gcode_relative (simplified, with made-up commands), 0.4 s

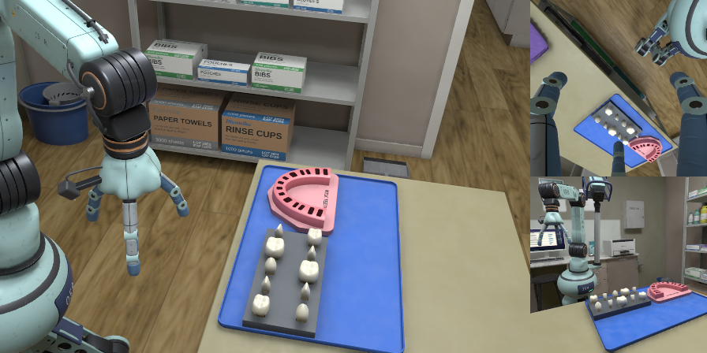R 245 -243 330, 0 0 -100, 0 100 0, 142, tips 0 -82 147, 71 41 147, -71 41 147. Base. Camera 330 -897 905, 14 80 -59, 99 -13 5

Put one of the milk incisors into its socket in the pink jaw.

M100 (base) 61.7 54.8 -0.1
